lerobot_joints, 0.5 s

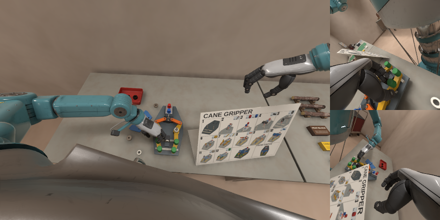R joints 86 57 -74 100 110 -70 -40, 464 -210 1112, 1 0 -100, 19 98 0, 44, tips 15 17 124, 24 76 125, 7 76 125. L joints 44 56 -76 124 69 -48 -30, 286 124 884, 0 -1 -100, -1 100 -1, 34, tips 15 -22 124, 24 -72 125, 6 -71 126. Torso joints 382. Base. Head 16 57. Camera 111 19 1425, 52 15 -84, 27 -96 0
{"right_j1.pos": 85.6, "right_j2.pos": 56.8, "right_j3.pos": -73.7, "right_j4.pos": 99.6, "right_j5.pos": 109.6, "right_j6.pos": -69.9, "right_j7.pos": -39.5, "right_grip.pos": 46, "right_thumb_x.pos": 15.0, "right_thumb_y.pos": 17.4, "right_thumb_z.pos": 124.4, "right_index_x.pos": 23.7, "right_index_y.pos": 76.2, "right_index_z.pos": 125.2, "right_middle_x.pos": 6.8, "right_middle_y.pos": 75.9, "right_middle_z.pos": 125.2, "left_j1.pos": 43.8, "left_j2.pos": 55.6, "left_j3.pos": -76.3, "left_j4.pos": 123.7, "left_j5.pos": 68.7, "left_j6.pos": -47.6, "left_j7.pos": -30.0, "left_grip.pos": 35, "left_thumb_x.pos": 15.5, "left_thumb_y.pos": -22.2, "left_thumb_z.pos": 124.4, "left_index_x.pos": 23.8, "left_index_y.pos": -71.5, "left_index_z.pos": 125.1, "left_middle_x.pos": 6.0, "left_middle_y.pos": -70.9, "left_middle_z.pos": 125.6, "t1.pos": 382.3, "forward.pos": 0.0, "left.pos": 0.0, "turn_left.pos": 0.0, "pan.pos": 16.0, "tilt.pos": 57.3}

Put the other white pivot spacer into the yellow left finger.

{"right_j1.pos": 85.6, "right_j2.pos": 56.8, "right_j3.pos": -73.8, "right_j4.pos": 99.5, "right_j5.pos": 109.6, "right_j6.pos": -69.9, "right_j7.pos": -39.5, "right_grip.pos": 45, "right_thumb_x.pos": 15.3, "right_thumb_y.pos": 17.0, "right_thumb_z.pos": 124.3, "right_index_x.pos": 23.7, "right_index_y.pos": 76.0, "right_index_z.pos": 125.2, "right_middle_x.pos": 6.7, "right_middle_y.pos": 76.6, "right_middle_z.pos": 125.0, "left_j1.pos": 35.8, "left_j2.pos": 63.8, "left_j3.pos": -81.5, "left_j4.pos": 119.5, "left_j5.pos": 75.6, "left_j6.pos": -38.1, "left_j7.pos": -53.7, "left_grip.pos": 36, "left_thumb_x.pos": 15.5, "left_thumb_y.pos": -21.7, "left_thumb_z.pos": 124.4, "left_index_x.pos": 23.8, "left_index_y.pos": -71.6, "left_index_z.pos": 125.1, "left_middle_x.pos": 6.0, "left_middle_y.pos": -70.8, "left_middle_z.pos": 125.7, "t1.pos": 382.3, "forward.pos": 0.0, "left.pos": 0.0, "turn_left.pos": 0.0, "pan.pos": 15.9, "tilt.pos": 57.3}
